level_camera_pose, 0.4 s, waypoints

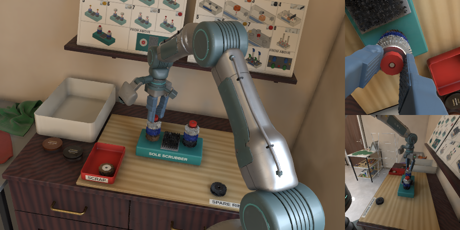R -3 685 1039, -4 100 -3, -71 -5 -70, 27. Camera 855, 6 54 84, 99 -11 0
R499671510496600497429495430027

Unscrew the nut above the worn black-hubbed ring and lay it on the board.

R502671509500600495510495401000
